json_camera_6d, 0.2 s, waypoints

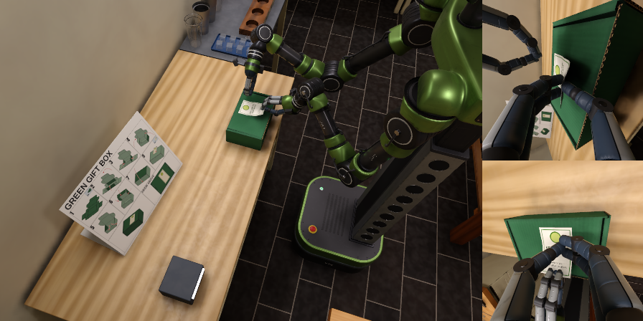R 28 -289 1456, -15 74 65, 26 -61 75, 0, tips 0 -5 145, 12 3 146, -12 5 146. L 101 -224 1450, -85 0 52, 42 59 69, 0, tips 0 6 145, 12 -6 146, -12 -6 146. Base. Camera 2089, 3 -52 -85
{"right": {"position": [0.028, -0.289, 1.456], "rotation": [-0.953, -0.287, 0.101, 0.262, -0.608, 0.749], "gripper": 0.000, "thumb": [0.000, -0.005, 0.145], "index": [0.012, 0.003, 0.146], "middle": [-0.012, 0.005, 0.146]}, "left": {"position": [0.101, -0.224, 1.450], "rotation": [0.307, -0.806, 0.507, 0.422, 0.592, 0.687], "gripper": 0.000, "thumb": [0.000, 0.006, 0.145], "index": [0.012, -0.006, 0.146], "middle": [-0.012, -0.006, 0.146]}, "base": [0.000, 0.000, 0.000]}

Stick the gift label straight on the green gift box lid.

{"right": {"position": [0.019, -0.246, 1.468], "rotation": [-0.952, -0.288, 0.101, 0.264, -0.608, 0.749], "gripper": 0.000, "thumb": [0.000, -0.005, 0.144], "index": [0.012, 0.002, 0.146], "middle": [-0.012, 0.004, 0.145]}, "left": {"position": [0.101, -0.224, 1.450], "rotation": [0.307, -0.806, 0.506, 0.422, 0.592, 0.687], "gripper": 0.000, "thumb": [0.000, -0.001, 0.142], "index": [0.012, 0.003, 0.141], "middle": [-0.012, 0.001, 0.143]}, "base": [0.000, 0.000, 0.000]}
